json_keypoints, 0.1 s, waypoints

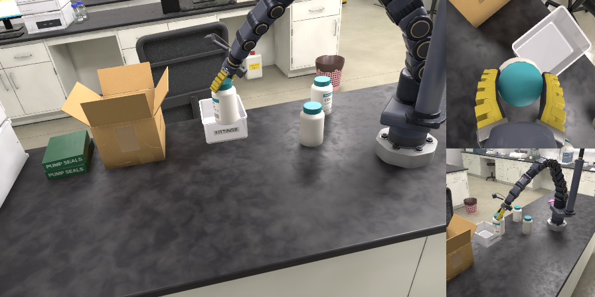R 500 210 237, 57 -1 -82, -3 -100 0, 52. Camera -95 979 644, 53 -65 -55, -81 -57 -11
{"arm": {"points": [432.1, 211.2, 335.2, 501.4, 245.7, 236.6, 499.4, 173.4, 236.4]}}

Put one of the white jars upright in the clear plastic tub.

{"arm": {"points": [466.4, 152.4, 335.7, 535.2, 183.5, 237.3, 534.7, 121.0, 237.1]}}
